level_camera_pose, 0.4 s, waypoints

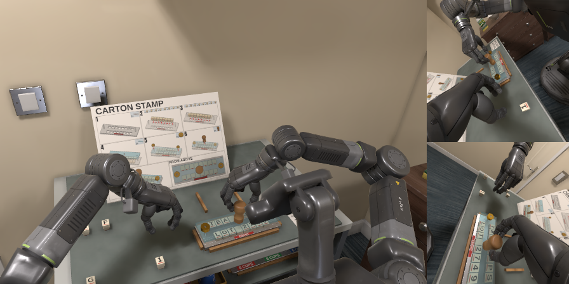R 97 623 695, -1 100 0, -100 -1 -5, 36, tips 14 21 124, 24 72 125, 6 72 126, -10 40 64, -21 39 58. L -106 613 599, 0 100 0, -89 0 -45, 33, tips 15 -23 124, 24 -71 126, 7 -71 126, -10 -41 65, -21 -39 59. Base. Camera 723, 2 52 85, 100 -4 0
R524656424499600500400499495036t500500500i500500500m500500500r500500500l500500500 L474653400500600500411500455033t500500500i500500500m500500500r500500500l500500500 B500500500

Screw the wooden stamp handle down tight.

R524656424499600498442498419035t499500500i500499500r500500501l500500502 L473653400500600500410500455033
